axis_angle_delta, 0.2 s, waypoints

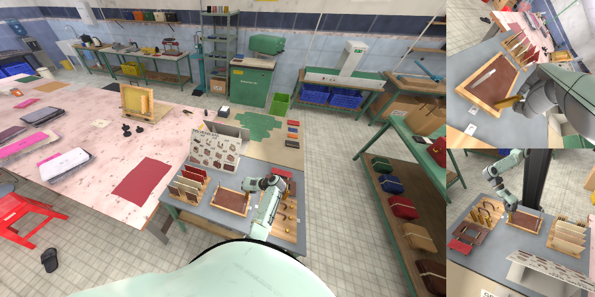R 606 70 127, 26 5 -97, -5 100 3, 6, tips 20 38 148, 22 73 151, 8 54 76, -13 51 68. Base. Head 23 46. Camera 105 32 1009, 64 27 -72, 39 -92 0

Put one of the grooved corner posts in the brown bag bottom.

position: 0.0 0.0 -0.1; rotation: -0.87 -0.45 0.21 0.1; gripper: 0.0; thumb: 0.0 0.7 -0.2; index: 0.0 -0.8 -0.2; middle: 0.0 0.0 0.0; ring: 0.0 -0.1 0.0
base: 0.0 0.0 0.0
